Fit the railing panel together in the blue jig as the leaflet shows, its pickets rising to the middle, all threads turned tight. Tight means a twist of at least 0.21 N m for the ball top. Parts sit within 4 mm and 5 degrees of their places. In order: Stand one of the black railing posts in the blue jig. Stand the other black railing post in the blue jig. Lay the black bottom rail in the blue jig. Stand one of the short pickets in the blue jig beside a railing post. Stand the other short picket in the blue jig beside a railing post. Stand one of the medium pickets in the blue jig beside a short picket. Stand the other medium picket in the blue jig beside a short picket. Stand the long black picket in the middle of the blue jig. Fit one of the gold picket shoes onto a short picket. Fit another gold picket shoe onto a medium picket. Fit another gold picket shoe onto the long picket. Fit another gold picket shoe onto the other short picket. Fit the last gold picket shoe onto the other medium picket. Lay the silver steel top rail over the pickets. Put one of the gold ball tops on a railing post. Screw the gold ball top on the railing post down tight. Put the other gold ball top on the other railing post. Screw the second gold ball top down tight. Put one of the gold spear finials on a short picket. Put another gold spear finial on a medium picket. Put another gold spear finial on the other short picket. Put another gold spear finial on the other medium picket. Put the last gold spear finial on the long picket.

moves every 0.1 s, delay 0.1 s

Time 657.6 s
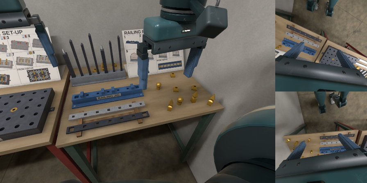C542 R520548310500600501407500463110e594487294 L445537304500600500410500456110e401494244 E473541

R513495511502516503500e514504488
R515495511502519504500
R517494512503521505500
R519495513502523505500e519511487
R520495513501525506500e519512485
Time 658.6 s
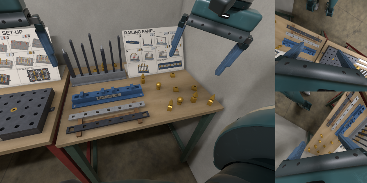C542 R539543323483598512413479545110e613501282 L445537304500600500410500456110e401494244 E473541

R518505510495530511500
R515507509494529511500e515531498
R511509509493528511500e512532502
R507510508492527511500e510532504
R503510508491527510500e508532508
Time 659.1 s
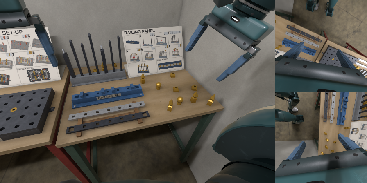C542 R547547328471594515455473585110e622516279 L445537304500600500410500456110e401494244 E473541

R499511507490525509500e504528511
R495512507489524509500e502528513
R491511507489522508500e499527517
R488509507490521506500e495522521
R485508506490520505500e493518523
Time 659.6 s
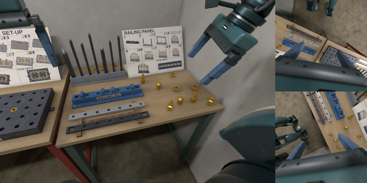C542 R544553332461591512500487599110e624532286 L445537304500600500410500456110e401494244 E473541

R483507505491519504500e492514522
R482506505491517503500e489511522
R482505504492517501500e488509523
R482503504493516500500e487503522 Le501499500
R482501503495516499500e486498519
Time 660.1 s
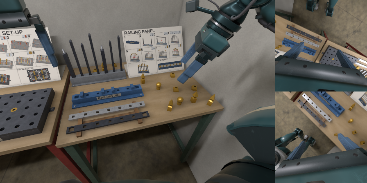C542 R535556334460591511534503594110e618540298 L445537304500600500410500456110e401494244 E473541

R482499504496517499500e484495521
R483499504496516498500e486493518
R486499504497514498500e487490515
R488497503499513497500e488487513
R490497503500513497500e490489511
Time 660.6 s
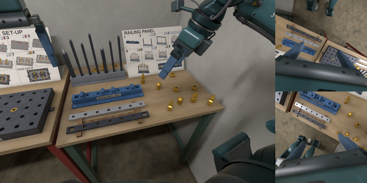C542 R527556336467593516558507581110e611537308 L445537304500600500410500456110e401494244 E473541

R492497503501512498500e490490509
R493497503501511498500e491490508
R495497503501510498500e492489506
R496497503501509498500e493488504
R497497502501507498500e495490503
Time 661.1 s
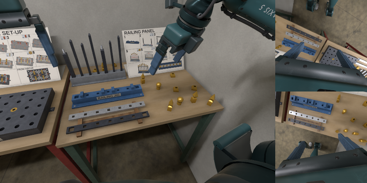C542 R523554338475594523574503567110e606531313 L445537304500600500410500456110e401494244 E473541

R498498502501506499500
R498499501501504499500
R499499501501503499500
hold
hold
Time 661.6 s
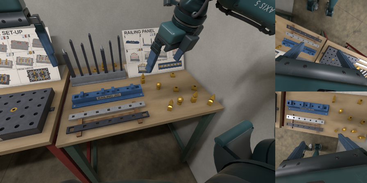C542 R522553339480594527580500560110e603527314 L445537304500600500410500456110e401494244 E473541

L496501498501492500460
L492503495502484500460
L488504492503477500460
L486505491503472500460
L485506491504470499460
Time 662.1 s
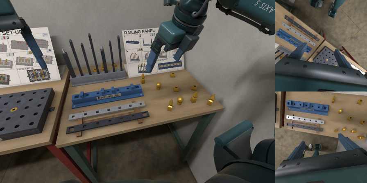C542 R522553339480594527580500560110e603527314 L441539302500600503425502434088e399493240 E473541

L485506491504470499462e492495479
L485505491504469499500e494494479
L485505490504469499500e494496480
L484505490504470498500e493499480
L485505491504470498500e494500480
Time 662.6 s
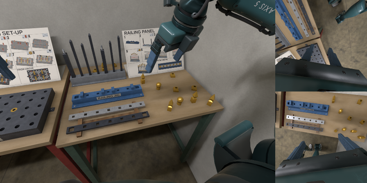C542 R522553339480594527580500560110e603527314 L433542297498600510473509404045e394492229 E473541

L485506491504469497500e494500480
L485506490504470497500e494500480
L485505490504470497500e495501480
L485505491504470497500e496501481
L485505491505470496500e492507483
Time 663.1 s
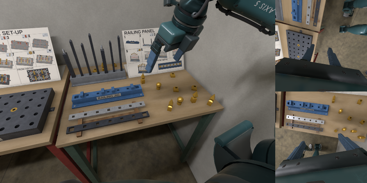C541 R522553339480594527580500560110e604527314 L425545292496599516529516406045e391492218 E473541

L485506490505470495500e487513483
L484506490505470495500e486517485
L484506491505470495500e487517485
R500500500 L485505491505470495500
L485505490505470495500e491514484
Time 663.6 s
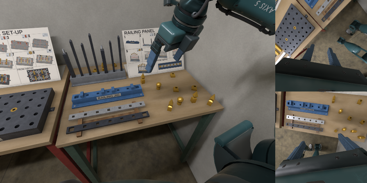C542 R522553339480594527580500560110e603527314 L417548286494597522576519437045e385499209 E473541

L485505490505470494500e490518484
L485506491506470493500e491517483
L485506491506471492500e491519482
L485505491506471492500e491521484
L485506490505471493500
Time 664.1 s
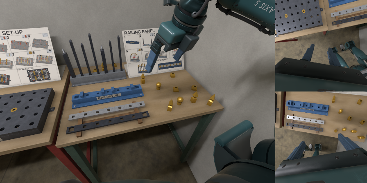C542 R522553339480594527580500560110e603527314 L409551281493596529599511488045e380508199 E473541

L486505491505473493500
L489504493504479494500
L492503495503485496500
L496502498501492498500
L499500499
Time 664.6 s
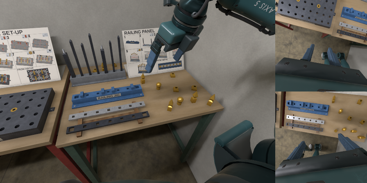C542 R522553339480594527580500560110e603527314 L403553278491594533596500528045e378516192 E473541

hold
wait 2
B502503498
B505508495
B509513492
B512518490
